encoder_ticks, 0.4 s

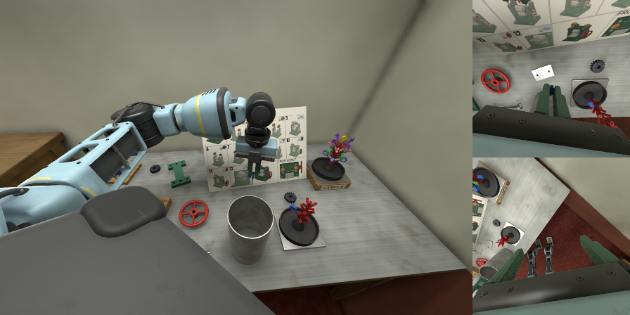R joints 138 37 -82 77 -76 115 -136, 535 -257 385, 0 0 -100, 0 -100 0, 110. L joints 108 44 -78 103 92 -99 84, 486 211 151, -7 -4 -100, 42 -91 0, 9. Torso joints 426. Base. Head 36 41. Camera 172 50 523, 61 44 -66, 59 -81 0
3619,2468,1110,2919,1188,3355,501,110,3274,2549,1162,3224,3092,924,3005,9,426,0,0,2048,2459,2515

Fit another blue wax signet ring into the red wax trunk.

3622,2468,1111,2919,1188,3357,501,110,3301,2287,1135,2944,3116,896,2800,6,425,0,0,2048,2458,2515
